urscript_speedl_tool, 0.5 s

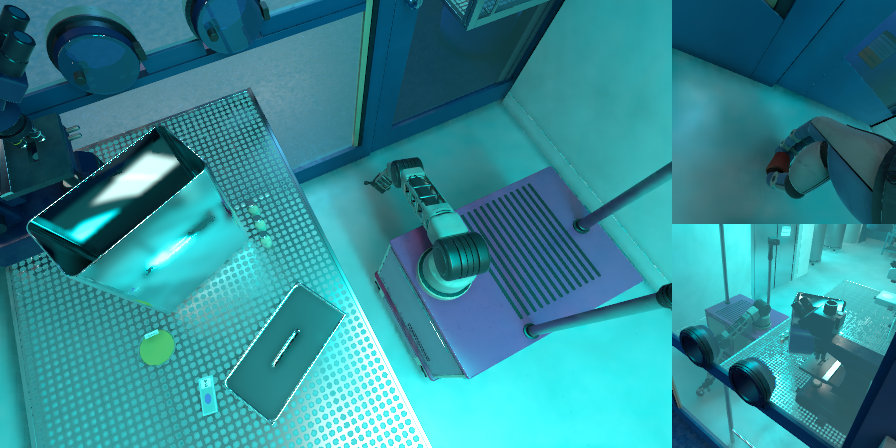R 255 1841 1016, 0 100 1, 25 -1 97, 21, tips 13 23 104, 18 56 106, 4 57 105, -10 49 102, -23 51 92. Camera 1887, 1 92 38, 100 -1 0

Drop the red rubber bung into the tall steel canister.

speedl(in_tool([0.000, -0.006, -0.051, 0.00, 0.00, 0.02]), a=5)
rq_move(236)
set_thumb([0.000, 0.000, 0.000])
set_index([0.000, 0.000, 0.000])
set_middle([0.000, 0.000, 0.000])
set_ring([0.000, 0.000, 0.000])
set_little([0.000, 0.000, 0.000])
